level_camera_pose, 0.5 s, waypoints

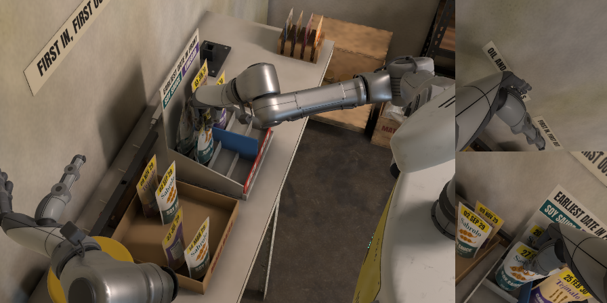R -64 1098 931, -18 98 5, -94 -18 28, 0, tips 16 38 136, 25 52 135, 7 52 136, -11 52 131. L -273 655 471, -9 -2 100, 97 -24 8, 104, tips 9 10 133, 25 -112 135, 7 -113 135, -11 -113 131. Base. Camera 1294, 0 79 61, 100 0 0
R484774483482598505406482528000t500500500i500500500m500500500r500500500 L432664368491498600597476508104t500500500i500500500m500500500r500500500 B500500500

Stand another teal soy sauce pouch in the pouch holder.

R485774483482598505406482528010t499495499i501515501m500512501r500514501
